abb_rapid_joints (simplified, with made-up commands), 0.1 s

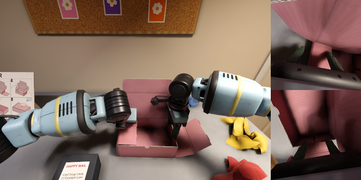R joints 125 31 -97 88 94 -85 -32, 565 -156 79, 1 -1 -100, 100 0 1, 60. L joints 111 21 -82 99 51 -88 74, 596 51 90, 53 0 -85, -3 -100 -1, 76. Torso joints 358. Base. Head 0 31. Camera 218 0 482, 85 0 -52, 0 -100 0
T_ROB_R: MoveAbsJ [125.1,30.6,-97.2,88.2,93.5,-85.4,-32.5], v10, fine, tool0;
T_ROB_R: g_MoveTo 59.7;
T_ROB_L: MoveAbsJ [110.6,20.9,-81.8,99.1,50.6,-88.1,74.3], v10, fine, tool0;
T_ROB_L: g_MoveTo 76.0;
Set_torso [357.9];
Set_base [0.0,0.0,0.0];
Set_head [0.0,31.5];

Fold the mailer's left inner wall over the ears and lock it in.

T_ROB_R: MoveAbsJ [124.0,30.1,-97.6,86.7,93.8,-85.1,-33.7], v60, fine, tool0;
T_ROB_R: g_MoveTo 60.2;
T_ROB_L: MoveAbsJ [108.8,20.0,-82.8,97.7,48.6,-86.6,74.6], v150, fine, tool0;
T_ROB_L: g_MoveTo 68.0;
Set_base [0.0,0.1,0.0];
